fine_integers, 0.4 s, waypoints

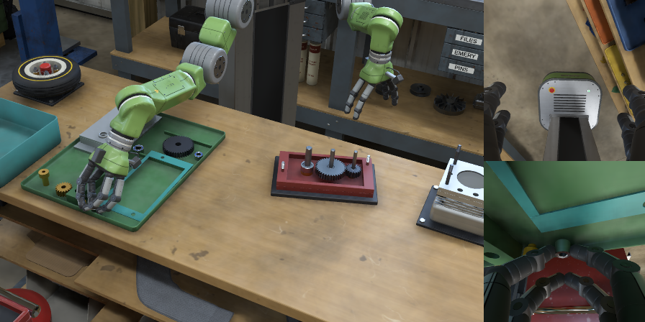R 388 -813 35, 17 -59 -79, 96 27 0, 14, tips 18 -16 146, 18 14 146, -18 6 146, -18 -6 146. L 386 46 31, 0 0 -100, 0 -100 0, 126, tips 18 74 147, 18 -74 147, -18 -74 147, -18 74 147. Base. Camera 1491 -1130 984, -67 44 -60, 54 84 2
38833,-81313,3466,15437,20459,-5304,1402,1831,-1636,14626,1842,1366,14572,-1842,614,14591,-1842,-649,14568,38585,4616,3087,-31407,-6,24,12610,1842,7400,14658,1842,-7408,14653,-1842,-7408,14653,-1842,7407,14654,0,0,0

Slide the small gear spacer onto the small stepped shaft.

39289,-80276,9116,15436,20443,-5315,30,1831,-1253,14467,1842,1043,14459,-1842,178,14392,-1842,-136,14343,38583,4629,3086,-31396,-5,34,12610,1842,7400,14657,1842,-7409,14653,-1842,-7408,14653,-1842,7408,14654,0,-3,-1
